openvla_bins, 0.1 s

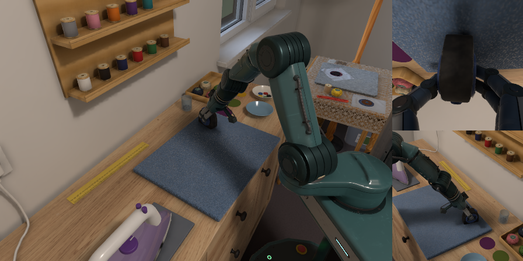R 46 -57 1032, -30 39 87, -73 49 -47, 30, tips 0 -23 122, 10 22 123, -10 21 123. Camera 649, 0 -79 -61

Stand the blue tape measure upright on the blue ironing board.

128 128 128 128 128 128 84 128 127 128 128 129 128 128 129 128
